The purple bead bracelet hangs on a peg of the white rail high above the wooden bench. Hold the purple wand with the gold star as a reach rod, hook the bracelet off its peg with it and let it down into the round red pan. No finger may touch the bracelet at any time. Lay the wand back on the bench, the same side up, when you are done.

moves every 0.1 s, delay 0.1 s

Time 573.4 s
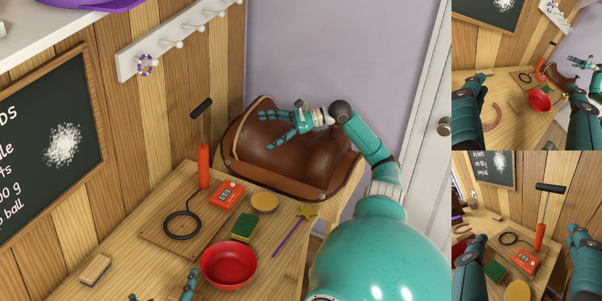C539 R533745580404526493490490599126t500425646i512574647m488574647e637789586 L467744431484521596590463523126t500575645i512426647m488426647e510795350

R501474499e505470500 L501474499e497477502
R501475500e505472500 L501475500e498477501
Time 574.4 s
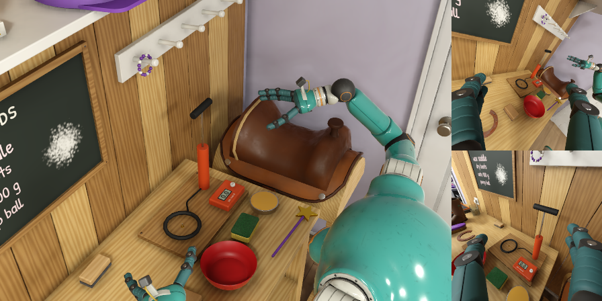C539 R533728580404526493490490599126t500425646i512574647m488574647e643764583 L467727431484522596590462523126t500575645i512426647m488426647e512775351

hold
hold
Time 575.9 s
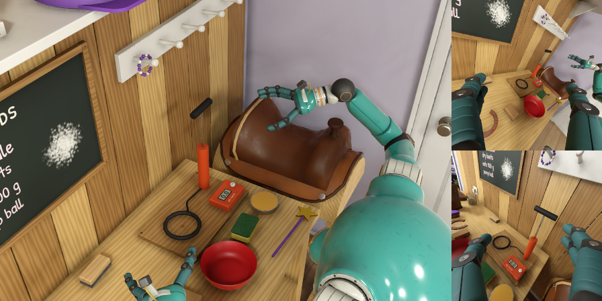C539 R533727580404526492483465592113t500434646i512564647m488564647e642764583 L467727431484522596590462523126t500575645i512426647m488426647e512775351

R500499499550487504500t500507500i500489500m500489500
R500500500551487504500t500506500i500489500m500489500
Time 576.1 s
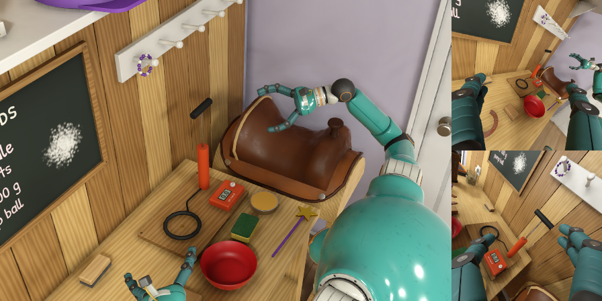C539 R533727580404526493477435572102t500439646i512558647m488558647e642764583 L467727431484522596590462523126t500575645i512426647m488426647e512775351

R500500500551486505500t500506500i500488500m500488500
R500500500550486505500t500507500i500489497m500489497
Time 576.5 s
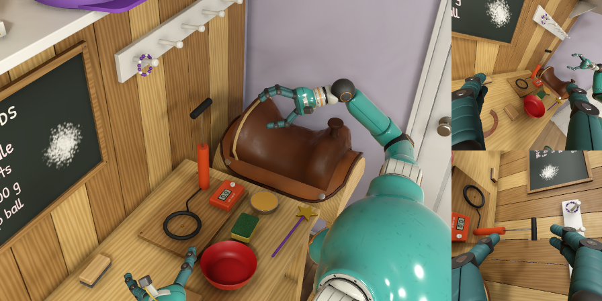C539 R533727580404526492474403501080t500447646i512544645m488544645e642765583 L467727431484522596590462523126t500575645i512426647m488426647e512775351

R500500500550486504500t500508498i500488487m500488487
R500500500549487504500t500509494i500489491m500489491
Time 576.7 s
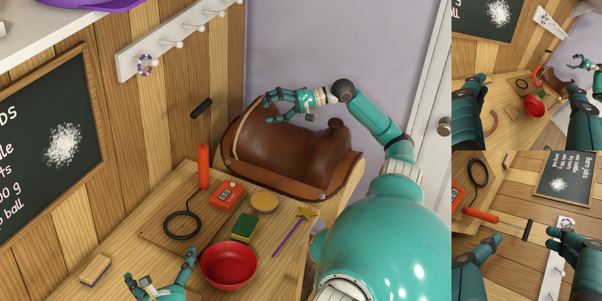C539 R533727580404526493478410462066t500452645i512535637m488535637e642764583 L467727431484522596590462523126t500575645i512426647m488426647e512775351

R500499500545488504500t500509490i500490496m500490496
R501501499537490503500t500511487i500491499m500491499
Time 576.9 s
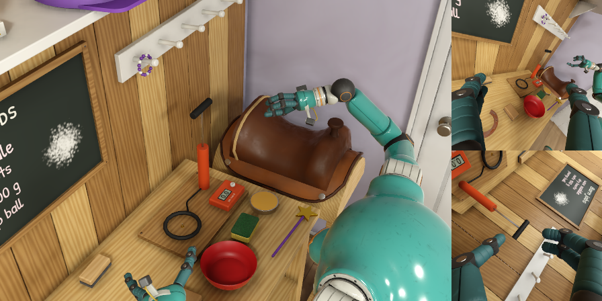C539 R533727580404526493486429431054t500458642i512529631m488529631e642764583 L467727431484522596590462523126t500575645i512426647m488426647e512775351

R502510498523492497500t500511489i500494499m500494499
R503520495511494490500t500509494i500495500m500495500
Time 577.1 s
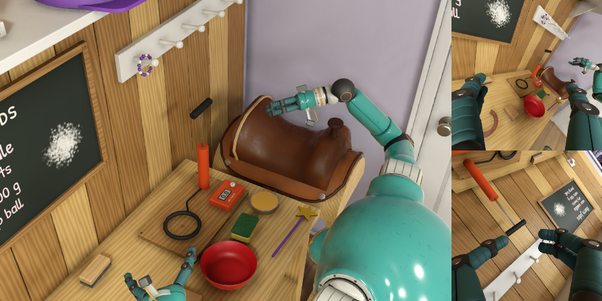C539 R533728580404527492492448415041t500465634i512523631m488523631e642765583 L467727431484522596590462523126t500575645i512426647m488426647e512775351

R504526493507494486500t500507498
R506529492506493485500t500505500
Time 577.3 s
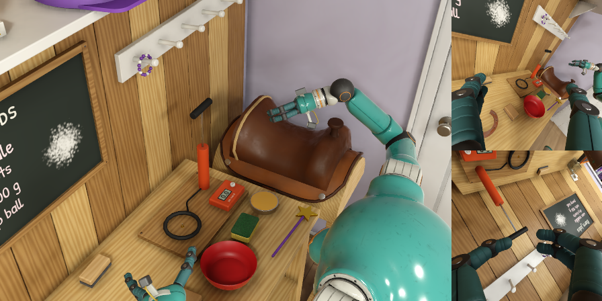C539 R534733578407536490491454412033t500471630i512521631m488521631e643763583 L467727431484522596590462523126t500575645i512426647m488426647e512775351

R507530491506492485500t500505500
R508530490507491486500t500504499
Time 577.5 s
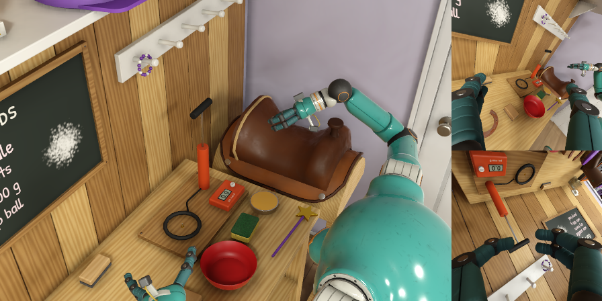C539 R536740576413547487492459409029t500474630i512520631m488520631e644760584 L467727431484522596590462523126t500575645i512426647m488426647e512775351

R509530490507490486500t500505499i500498499m500498499
R509530490507490487500t500501500i500500499m500500499
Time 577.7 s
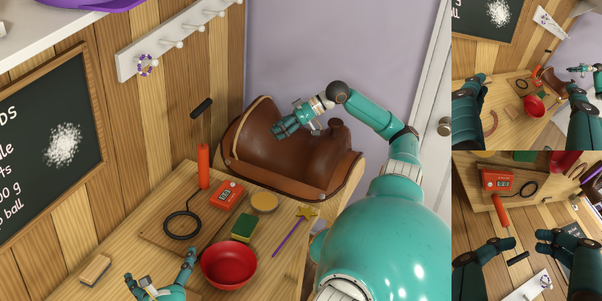C539 R537745575418555484493463407027t500476630i512520631m488520631e645758584 L467727431484522596590462523126t500575645i512426647m488426647e512775351

R510530489508489488500t500502500i500501500m500501500
R510530489508488488500
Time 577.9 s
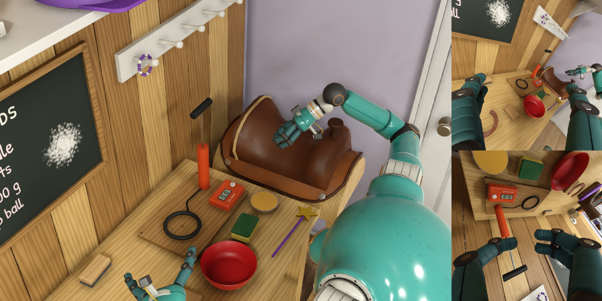C539 R540754572427565481499470405024t500478629i512519630m488519630e646756585 L467727431484522596590462523126t500575645i512426647m488426647e512775351

R511529489507488488500t500501500
R511530489507487489500
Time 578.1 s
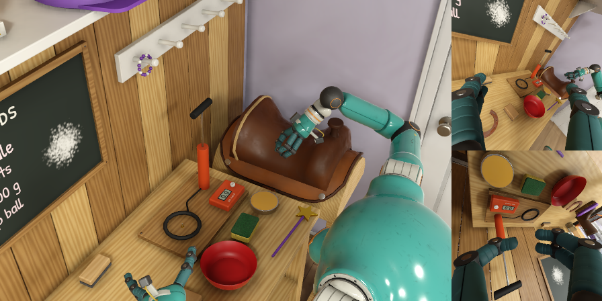C539 R542761569435573478505476403024t500478629i512520630m488520630e646754585 L467727431484522596590462523126t500575645i512426647m488426647e512775351

R511529489508487490500
R512528489508487490500
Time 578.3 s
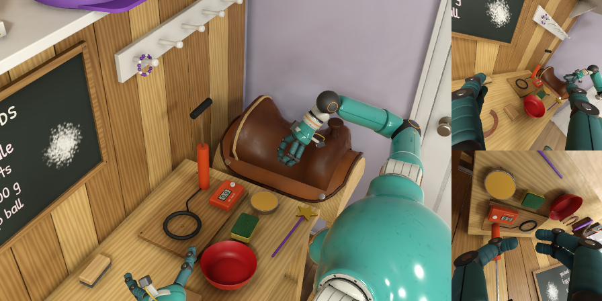C539 R545768566443579476513480403025t500479629i512520631m488520631e646753585 L467727431484522596590462523126t500575645i512426647m488426647e512775351

R512528489507486491500
R511528489507486491500
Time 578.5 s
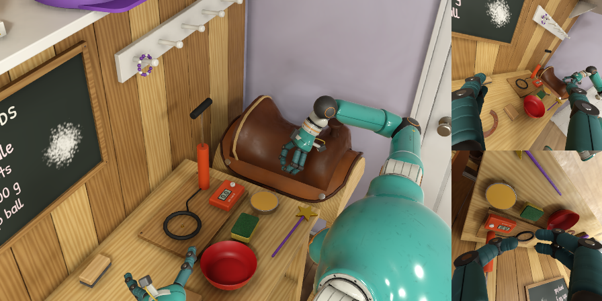C539 R548774564452584476522485404025t500479629i512520631m488520631e646752586 L467727431484522596590462523126t500575645i512426647m488426647e512775351

R511527489507486492500
R511526489508486492500
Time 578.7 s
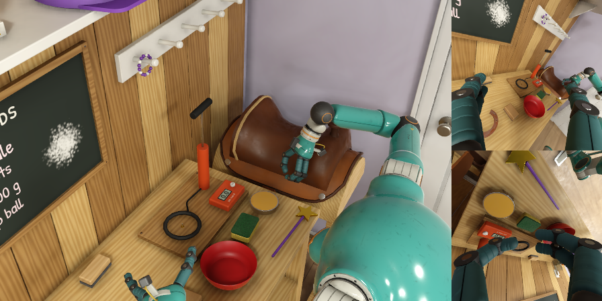C539 R551780561460588475532488406025t500479629i512520631m488520631e645750586 L467727431484522596590462523126t500575645i512426647m488426647e512775351

R511526490508485493500
R511526490508485493500
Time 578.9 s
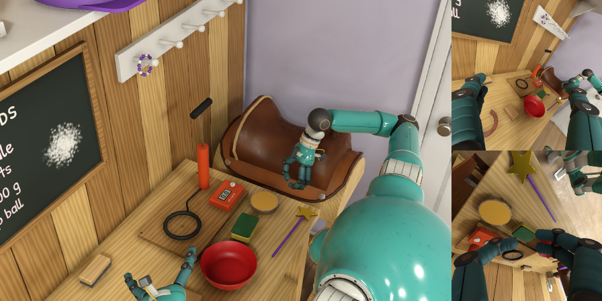C539 R553786559468592477541491409025t500479629i512520631m488520631e644749587 L467727431484522596590462523126t500575645i512426647m488426647e512775351

R510525491508485493500
R509524491508485493500
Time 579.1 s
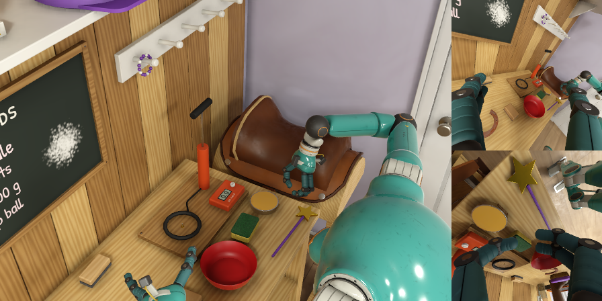C539 R555791557474594478549493413025t500479629i512520631m488520631e642749587 L467727431484522596590462523126t500575645i512426647m488426647e512775351

R508523492508486493500
R508522493508486494500
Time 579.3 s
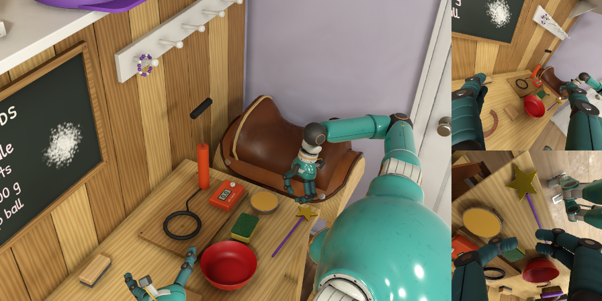C539 R558797555483597482561496421025t500479629i512520631m488520631e639749588 L467727431484522596590462523126t500575645i512426647m488426647e512775351

R507522493509485494500
R505520494509486494500
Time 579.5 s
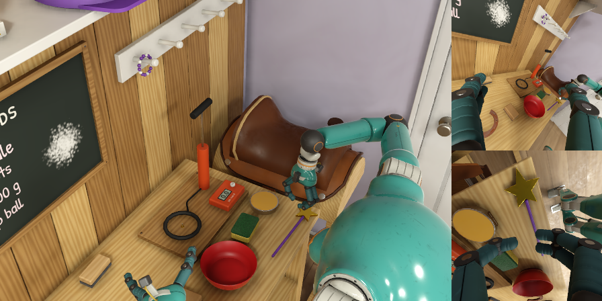C539 R560802553489599487569498428025t500479629i512520631m488520631e636751589 L467727431484522596590462523126t500575645i512426647m488426647e512775351

R503517496508488495500
R501514497507490495500
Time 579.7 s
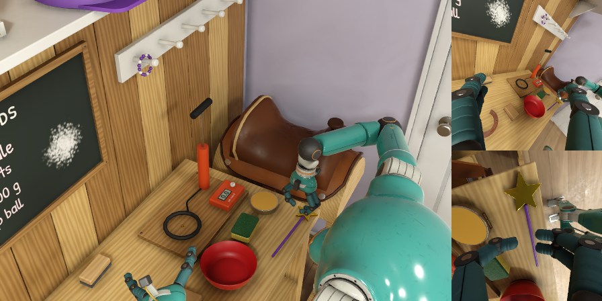C539 R561807552495600493576499435025t500479629i512520631m488520631e632754589 L467727431484522596590462523126t500575645i512426647m488426647e512775351

R501511498505492496500
R500507500504495498500
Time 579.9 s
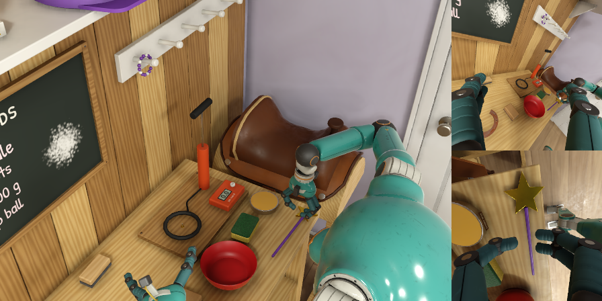C539 R561809552499600497581499441025t500479629i512520631m488520631e628756589 L467727431484522596590462523126t500575645i512426647m488426647e512775351

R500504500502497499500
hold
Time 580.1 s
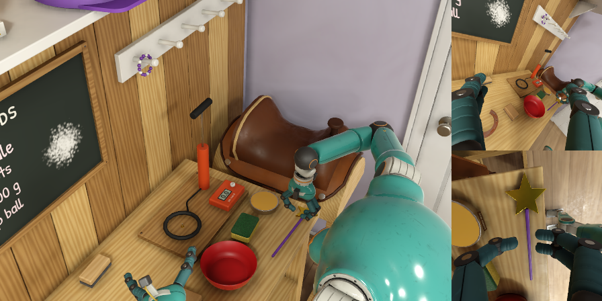C539 R561811552500600500583500444025t500479629i512520631m488520631e627758589 L467727431484522596590462523126t500575645i512426647m488426647e512775351

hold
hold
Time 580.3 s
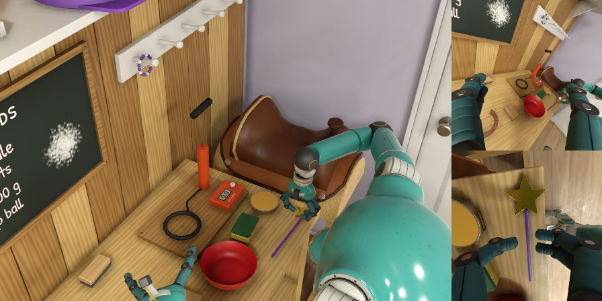C539 R561811552500600500583500444025t500479629i512520631m488520631e626758589 L467727431484522596590462523126t500575645i512426647m488426647e512775351

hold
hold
